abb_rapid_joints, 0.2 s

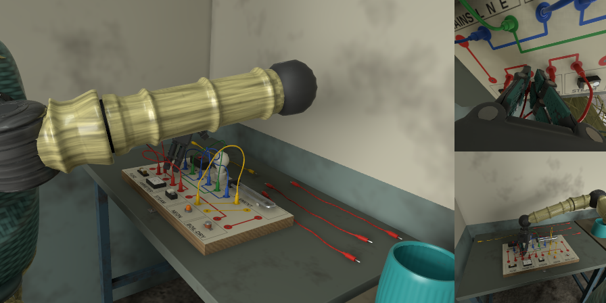R joints 103 36 69 106 -67 -68 -65, 671 -36 85, -19 23 -95, -79 -61 1, 11. Torso joints 574. Base. Camera -263 -855 566, 79 52 -33, 56 -83 5
MoveAbsJ [102.9,36.4,69.5,106.4,-67.0,-67.5,-65.3], vmax, fine, tool0;
g_MoveTo 10.6;
Set_torso [574.3];
Set_base [0.0,0.0,0.0];

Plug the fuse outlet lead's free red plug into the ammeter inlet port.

MoveAbsJ [102.9,36.3,69.5,106.4,-67.0,-67.5,-65.3], vmax, fine, tool0;
g_MoveTo 0.0;
Set_base [0.1,0.0,0.0];
